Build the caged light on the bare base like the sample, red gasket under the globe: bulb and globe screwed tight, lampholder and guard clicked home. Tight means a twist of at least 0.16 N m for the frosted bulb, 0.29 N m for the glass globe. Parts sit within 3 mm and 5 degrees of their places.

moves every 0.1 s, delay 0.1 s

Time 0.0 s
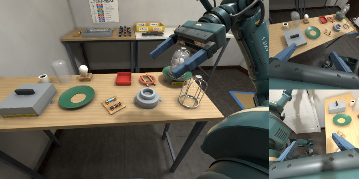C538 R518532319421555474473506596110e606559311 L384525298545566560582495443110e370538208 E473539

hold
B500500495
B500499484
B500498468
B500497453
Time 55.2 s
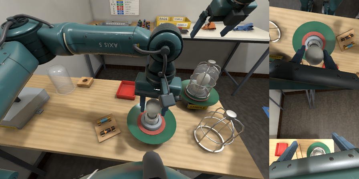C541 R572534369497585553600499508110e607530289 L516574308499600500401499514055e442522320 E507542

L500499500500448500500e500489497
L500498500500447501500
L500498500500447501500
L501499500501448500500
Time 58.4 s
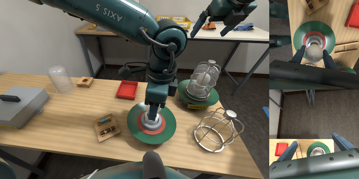C541 R572533369497585553600499508110e607530289 L516573308499600500527500596055e447488303 E507542

hold
hold
L500500500500502500497
L500500500500504500496
L500500500500508500500
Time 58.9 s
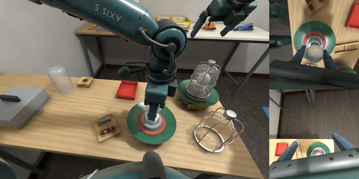C541 R572533369497585553600499508110e607530289 L516573308499600500528500596052e447488303 E507542

L500500500500515500497
L500500500500529500500
L500501499500543500497
L500502500500550500500
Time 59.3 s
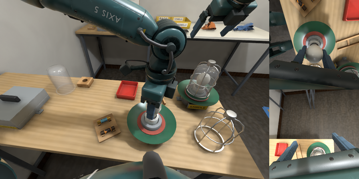C541 R572534369497585553600499508110e607530289 L516573308499600500551500586048e446491305 E507542

L500502500499552500500
L500503500499552500500
L500503500500552499500e496514509
L500504500500552499496
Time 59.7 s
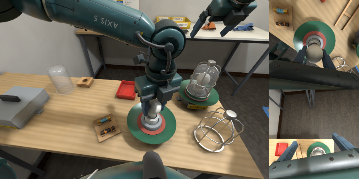C541 R572533369497585553600499508110e607530289 L516573308499600500596501528047e444498310 E507542

L500504500500551500509
L500505500499551500500
L500505500499552500500
L501505500499552500500
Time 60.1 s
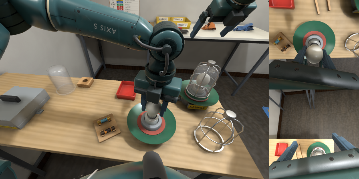C541 R572534369497585553600499508110e607530289 L516574308499600500588501453047e442504314 E507542

L501505500500552500500
L501504500500552499500
L501504499499552500500e499511504
L501504499499551500500
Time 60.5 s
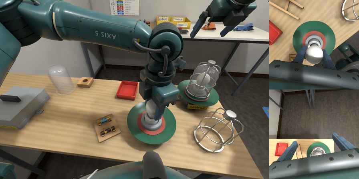C541 R572534369497585553600499508110e607530289 L516574308499600501531501405047e442510316 E507542

L500504499499552500500
L500504499499552500500
L500504499499552500500
L500504499499552500500
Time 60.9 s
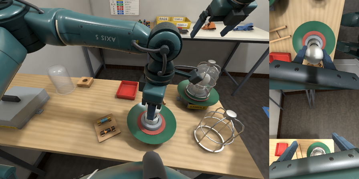C541 R572533369497585553600499508110e607530289 L516574308499600500456500410047e441515318 E507542

L500504499499552501500e502509503
L500504499500552501500e503507502
L500504499500552500500
L500504499499552500500
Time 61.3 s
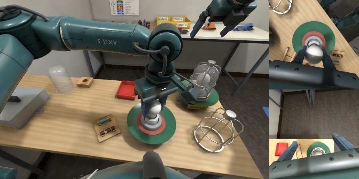C541 R572534369497585553600499508110e607530289 L516574309499600500406499466047e442519319 E507542

L499504499499552500500
L499504499499552501500
L499504499500548501500
L499504499500530500500
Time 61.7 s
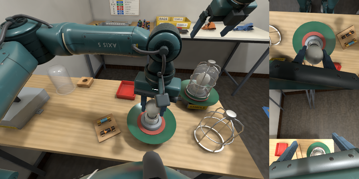C541 R572534369497585553600499508110e607530289 L516574308499600500409499541047e442523320 E507542

L499504499500511500500
L499504499499502501500
hold
hold
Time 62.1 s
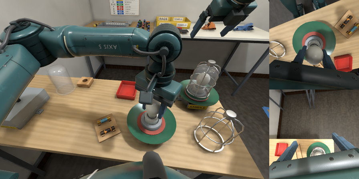C541 R572534369497585553600499508110e607530289 L516574308499600500423499564047e442525320 E507542

L499503499500501500507
L499503499500503500500
L499502499500513500500
L499502499500522501500
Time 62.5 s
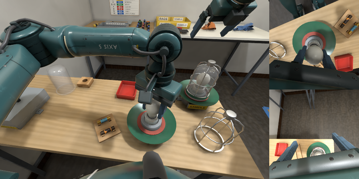C541 R572534369497585553600499508110e607530289 L516574308499600500425499566047e442525320 E507542

L499502499499517501500
hold
L499502499500501500500
hold
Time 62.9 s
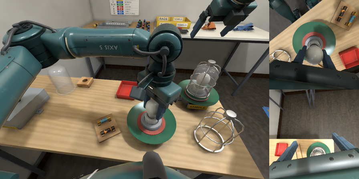C541 R572534369497585553600499508110e607530289 L516574308499600500441499580047e442526321 E507542

hold
L499502499500500501492
L499502499500500501510
L499501499500499500508
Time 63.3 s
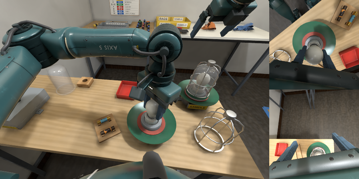C541 R572534369497585553600499508110e607530289 L516575308499600500441499581047e442526321 E507542

L500500500500499500500
L500500500
L500500500
L500498500e500495499
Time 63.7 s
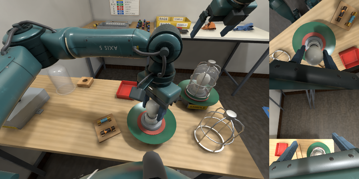C541 R572534369497585553600499508110e607530289 L516575308499600500441499580055e442526321 E507542

L500495500500496500500
L500496500500478500500
L500498500500458500500
L500500500500448500500
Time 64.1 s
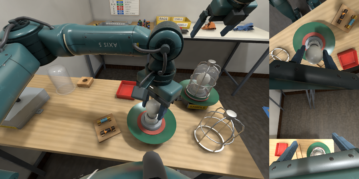C541 R572533369497585553600499508110e607530289 L516573308498600500430499572055e442524320 E507542

L500500500500446500500
L500500500501446500500e499490498
L500500500501446500500
L500500500500446500500e500488497
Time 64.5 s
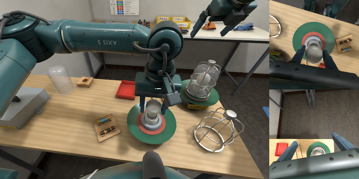C541 R572533369497585553600499508110e607530289 L516573308499600500400499502055e442521320 E507542

L500500500500446500500
L501500500500446500500
L500500500500446500500
L500500500500446500500e500486495
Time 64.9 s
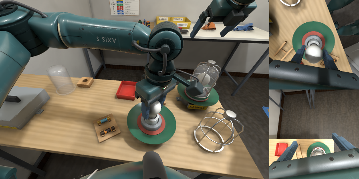C541 R572534369497585553600499508110e607530289 L516574308499600500429499429055e441516318 E507542

L500500500500446500500
L501500499500446500500
L500500500500446501500
L500499500500446501500
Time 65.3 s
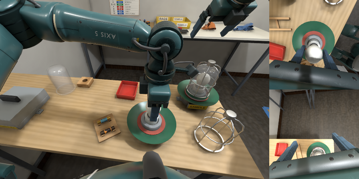C541 R572533369497585553600499508110e607530289 L516574308499600499502499400055e441511316 E507542

L500500500501446500500
L500500500501446500500
L500500500500446500500e503484492
L501500500500446500500
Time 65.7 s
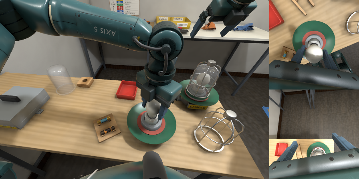C541 R572533369497585553600499508110e607530289 L516574308499600500573501432055e442506314 E507542

L501499500500446500500
L500499500500446500500
L500500500500450500500
L500500500500469500500
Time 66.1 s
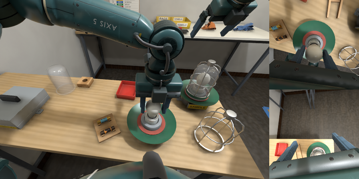C541 R572533369497585553600499508110e607530289 L516573308500600500600500506055e443499311 E507542

L500500500500489500500
hold
hold
L500500500500500501492
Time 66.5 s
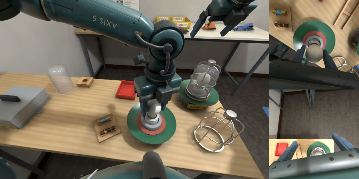C541 R572533369497585553600499508110e607530289 L516573308500600500594500533055e444496309 E507542

hold
L500500500500500500492
L500500500500500499492
hold
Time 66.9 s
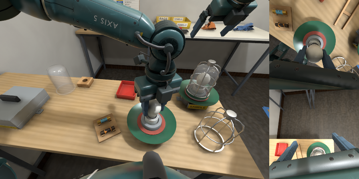C541 R572533369497585553600499508110e607530289 L516573308499600500594501533046e444496309 E507542

L500500500500500500492
L500501500
L500505500
L500509500500504500500
L500511500500523500500
L500511500500543500500e498514509
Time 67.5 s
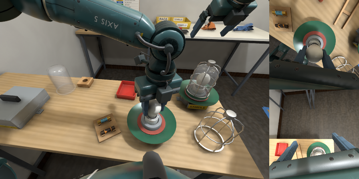C541 R572533369497585553600499508110e607530289 L516574308499600500596501528046e444497310 E507542

L500511500499554499500e497517510
L500511500499556500500
L500511500499556500500
L500511500499556500500
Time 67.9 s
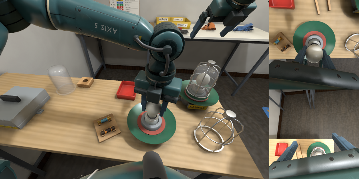C541 R572534369497585553600499508110e607530289 L516574308499600501588501453046e443502313 E507542

L501512500499556500500
L501512500499556500500
L501512500499556500500
L501512499498557500500
